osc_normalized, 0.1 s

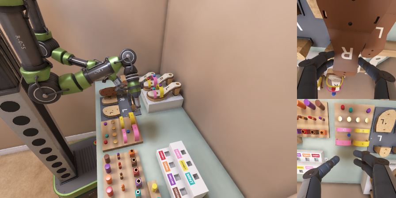R 393 -307 1046, 0 0 -100, 5 100 0, 32, tips 0 -25 146, 12 24 146, -12 24 146. L 451 81 917, 54 -10 -83, 19 98 1, 51, tips 0 34 145, 12 -34 146, -12 -36 147. Base. Camera 188 -795 1539, 39 66 -64, 88 -47 5

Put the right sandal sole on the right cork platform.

[0.000, 0.000, 0.000, 0.000, 0.000, 0.000, 0.48, 0.000, 0.000, 0.000, 0.000, 0.000, 0.000, 0.000, 0.000, 0.000, -0.006, -0.038, -0.018, 0.000, 0.000, 0.000, 0.42, 0.000, 0.000, 0.000, 0.000, 0.000, 0.000, 0.000, 0.000, 0.000, 0.000, 0.000, 0.000]
